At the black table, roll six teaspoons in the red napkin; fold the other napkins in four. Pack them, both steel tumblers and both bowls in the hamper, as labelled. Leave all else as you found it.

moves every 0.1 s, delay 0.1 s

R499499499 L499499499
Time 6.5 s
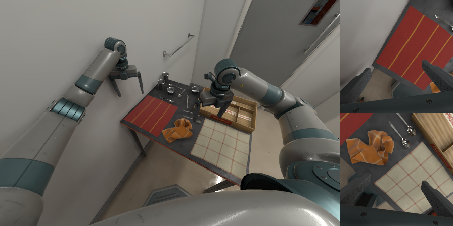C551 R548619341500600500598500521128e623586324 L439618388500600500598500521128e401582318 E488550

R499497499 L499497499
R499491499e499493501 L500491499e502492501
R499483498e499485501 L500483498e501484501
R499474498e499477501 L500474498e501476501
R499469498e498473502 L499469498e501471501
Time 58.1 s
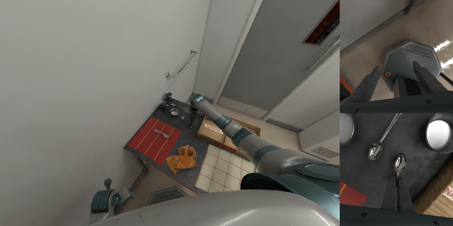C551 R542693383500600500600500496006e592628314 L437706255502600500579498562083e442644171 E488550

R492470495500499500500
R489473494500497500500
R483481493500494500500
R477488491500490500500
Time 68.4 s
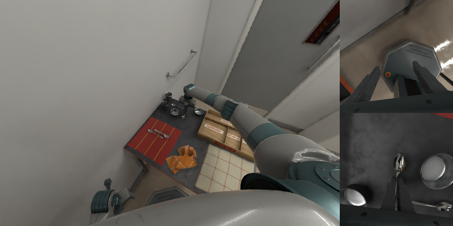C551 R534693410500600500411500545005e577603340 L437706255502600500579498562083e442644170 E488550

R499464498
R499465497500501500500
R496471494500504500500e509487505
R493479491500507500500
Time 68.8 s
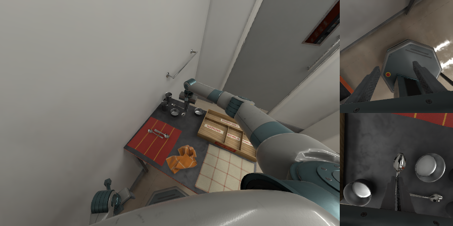C551 R533682410500600501411499546006e582599341 L437706255502600500579498562083e442644170 E488550

R487487485499511500500
R483493479499514500500
R480496475499518500500
R478497472500520500500
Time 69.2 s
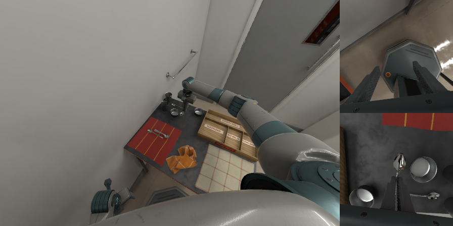C551 R529678405500600500418500557006e584597341 L437706255502600500579498562083e442644170 E488550

R476498471500522500500
R475497471500522500500
R475498470499522500500
R475497470499522500500
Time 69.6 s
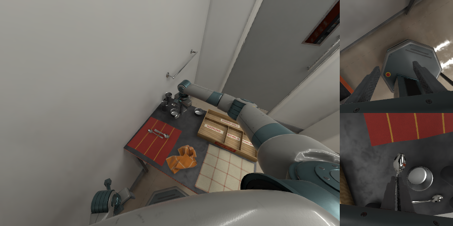C551 R521677396500600501435499576006e585601339 L437706255502600500579498562083e442644171 E488550

R475497470500522500500
R475498471500522500500
R474498472500522500500
R472500474499522500500
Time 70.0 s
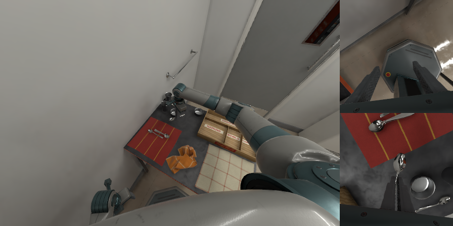C551 R513677386500600501456499590006e583605337 L437706255502600500579498562083e442644171 E488550

R469501476499522500500
R467502479500522500500
R466503480500522500500
R466503480500521500500
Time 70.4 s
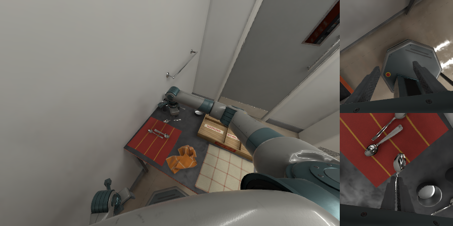C551 R503677378500600500481500598006e577610336 L437706255502600500579498562083e442644171 E488550

R466503480500521500500
R467504480500522500500
R466504480500522500500
R466503480500522500500
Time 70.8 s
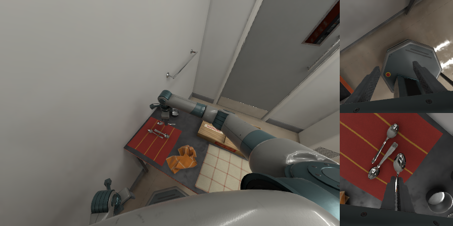C551 R491679372500600500506500600006e568615334 L437706255502600500579498562083e442644171 E488550

R467503480500521500500
R468503481500521500500
R470503482500519500500
R473503484500517500500
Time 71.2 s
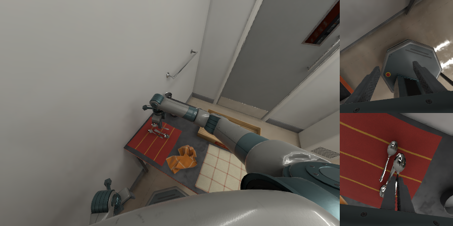C551 R480680366500600500531500595006e558619331 L437706255502600500579498562083e442644171 E488550

R478506486501514500500
R484509490501511500500
R489515493501508500500
R494520496
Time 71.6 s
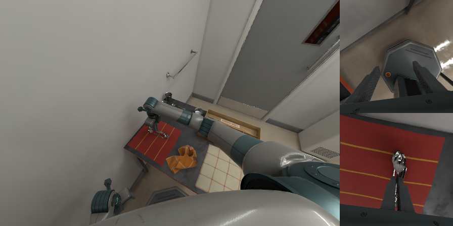C551 R473683362501600500546499589006e551622328 L437706255502600500579498562083e442644171 E488550

R497522497500502501500
R500521498
R501516499
R501512499
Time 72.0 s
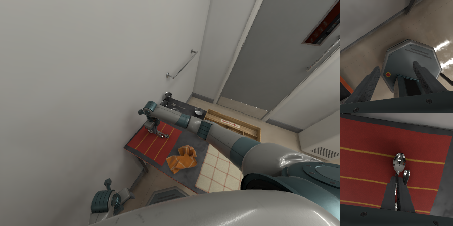C551 R472690361500600500549500587006e549625326 L437706255502600500579498562083e442644171 E488550

R500507499
R500503499
hold
hold
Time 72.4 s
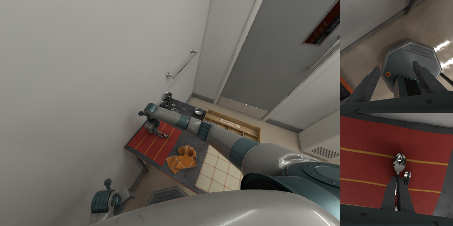C551 R472693361500600500548500587005e549626325 L437706255502600500579498562083e442644171 E488550

hold
hold
R501499500
R502499500
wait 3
R500499499500500500510
R500499499500500500503
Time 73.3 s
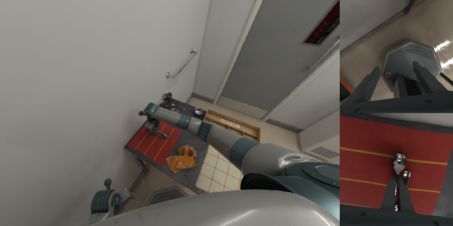C551 R472693361500600500548500587005e549626325 L437706255502600500579498562083e442644171 E488550

hold
R501499499500500500504
hold
hold
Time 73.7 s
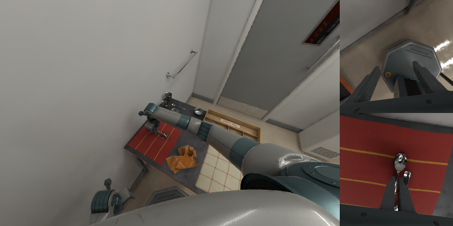C551 R472693361500600500548500587010e549626325 L437706255502600500579498562083e442644171 E488550

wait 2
R500498499
R500493499
R500485499
R501476500
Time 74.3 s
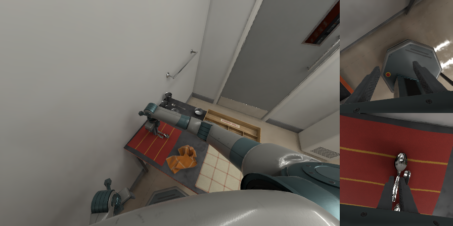C551 R472692361500600500548500587013e549626325 L437706255502600500579498562083e442644171 E488550

R501471500
R504472502
R506476506501500501500
R513483513502499503500e517492509
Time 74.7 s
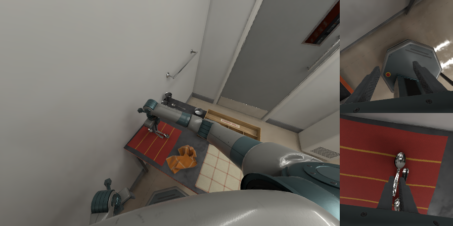C551 R472684361500600500549500587013e550624327 L437706255502600500579498562083e442644171 E488550

R520488520502499505500
R528492529503499507500
R534494535504499508500
R537495539505499509500
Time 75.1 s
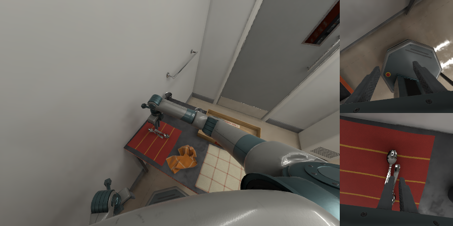C551 R478679367495600503548500588013e557621329 L437706255503600500579498562083e442644171 E488550

R539495540505498509500
R539495541505498509500
R539494541505498510500
R539495541505499510500
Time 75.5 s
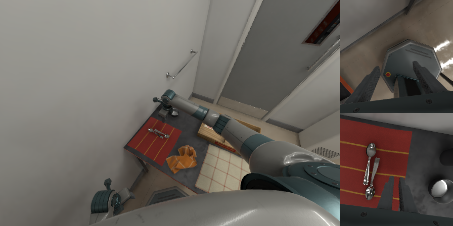C551 R490678381485599508546500589013e571619330 L437706255502600500579498562083e442644171 E488550

R539494541505499510500
R537495541505499509500
R533496541505499508504
R528498543505499508500
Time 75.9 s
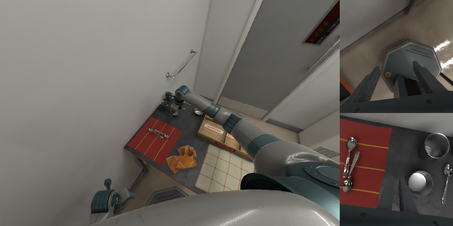C551 R503677395474596512545501590013e583617329 L437706255502600500579498562083e442644171 E488550

R522500547505499508507
R519503551505499507500
R516504552504500507504
R514504550504500506500
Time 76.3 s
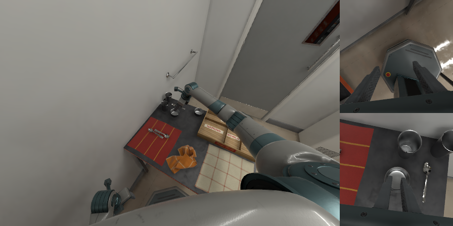C551 R512677411465592516543501590021e585614330 L437706255502600500579498562083e442644171 E488550

R513503546504500506500
R511503540504500505500
R510505533503500505503
R507510524
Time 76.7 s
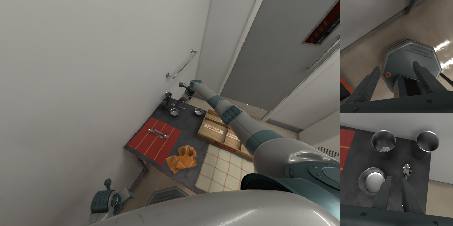C551 R517679427458589519543501590025e578609336 L437706255502600500579498562083e442644170 E488550

R504516516502500502500
R502522508
R500526503
R500525500
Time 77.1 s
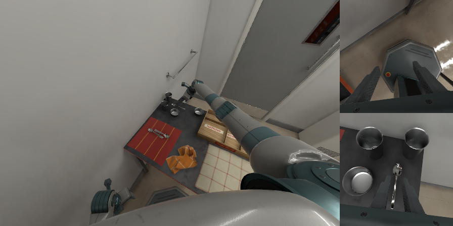C551 R519684434455587521542501591028e570606339 L437706255502600500579498562083e442644170 E488550

R499523499
R500518499
R500513499
R500507499
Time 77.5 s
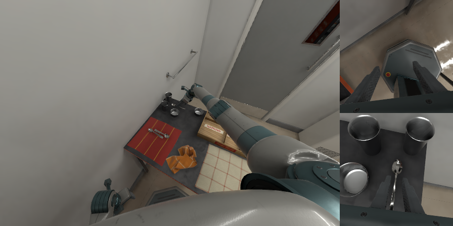C551 R519692434455587521542500591028e562605341 L437706255502600500579498562083e442644170 E488550

hold
hold
hold
hold
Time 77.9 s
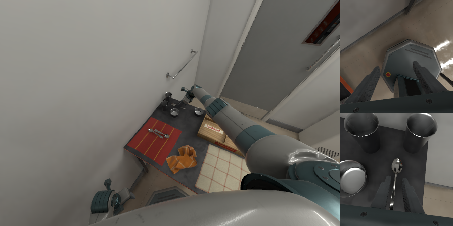C551 R519694435455587521543500590028e559604341 L437706255502600500579498562083e442644170 E488550

hold
R499498497
R499497496
hold
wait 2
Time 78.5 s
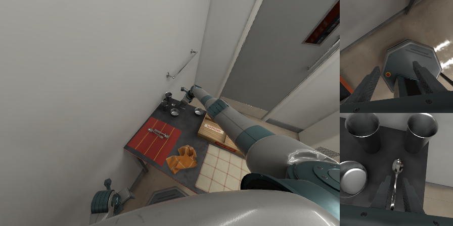C551 R518694434455587521543500590028e561605341 L437706255502600500579498562083e442644170 E488550

hold
R500498498500500500486
hold
hold
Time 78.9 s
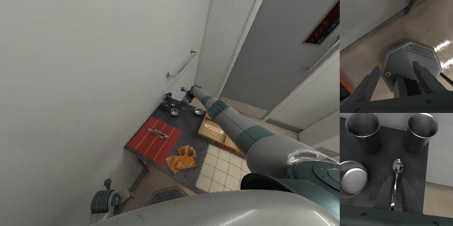C551 R518694434455587521543500591014e561605341 L437706255502600500579498562083e442644170 E488550

hold
R500499499500500500486
hold
hold
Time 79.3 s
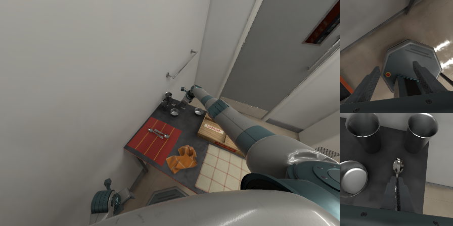C551 R518694434455587521543500590005e561605341 L437706255502600500579498562083e442644170 E488550

hold
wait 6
R500492498
R500485498
R500474498
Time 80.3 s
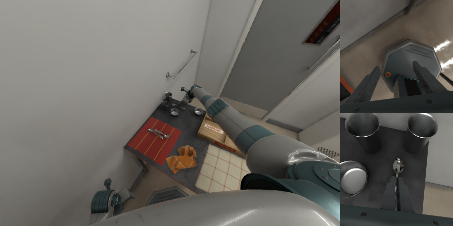C551 R518694434455587521543500590005e560605341 L437706255502600500579498562083e442644170 E488550

R500467498
R500464497
R499465496
R497471492e521499497
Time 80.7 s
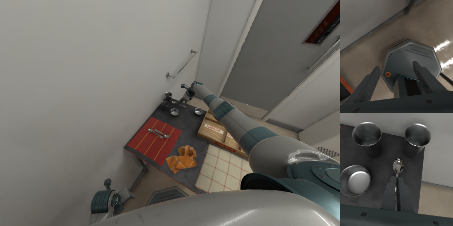C551 R518685434455587521543500590005e569607339 L437706255502600500579498562083e442644170 E488550

R493479487e520502495
R489487478
R484492469
R480495460
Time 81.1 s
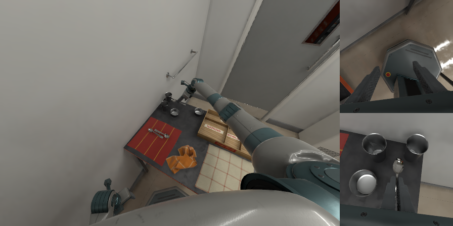C551 R517677431455587522543499590005e577608337 L437706255502600500579498562083e442644170 E488550

R477496454
R474497450
R473497448
R473497448
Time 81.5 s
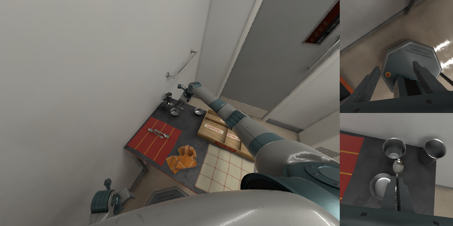C551 R510676417456587522543499590005e585615330 L437705255502600500579498562083e442644171 E488550

R473497448
R472498449
R470500450500501500500
R467501453500503501500
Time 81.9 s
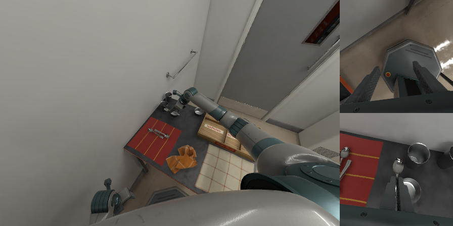C551 R500675400455587522543499590005e589621323 L437706255502600500579498562083e442644171 E488550

R465503455500504501500
R463504456499505500500
R464505457500505500500
R464505458500505500500
